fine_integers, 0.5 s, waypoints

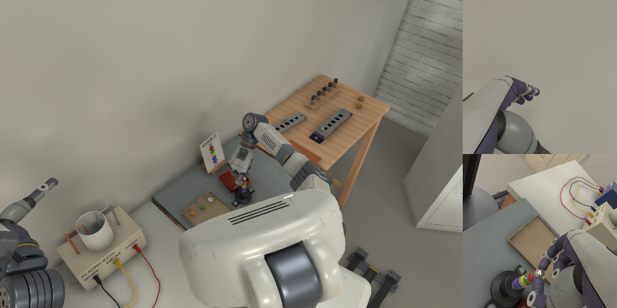R 412 -555 113, 0 0 -100, -3 100 0, 3, tips 18 33 106, 18 59 108, 7 45 62, -10 43 56, -22 42 51. L 556 24 620, 51 -86 -3, -85 -50 -16, 96, tips 15 12 123, 21 -106 124, 4 -106 125, -13 -107 122, -28 -104 102. Base. Camera 22 145 1098, 37 -58 -73, -85 -53 0
41177,-55518,11259,-443,31402,-5,347,1830,3343,10582,1821,5920,10758,651,4460,6247,-995,4335,5566,-2169,4157,5070,55600,2414,62035,15814,-10728,16735,9600,1502,1196,12309,2112,-10566,12424,396,-10620,12530,-1257,-10689,12155,-2816,-10437,10222,0,0,0

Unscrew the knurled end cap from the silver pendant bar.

41082,-55616,11273,-1557,31389,28,0,1840,4019,10285,1945,5222,10427,651,4462,6238,-1007,4363,5544,-2099,4073,5135,55547,2401,62064,15803,-10738,16733,9600,1502,1195,12310,2112,-10563,12425,396,-10616,12531,-1257,-10692,12153,-2815,-10435,10223,7,-4,-1
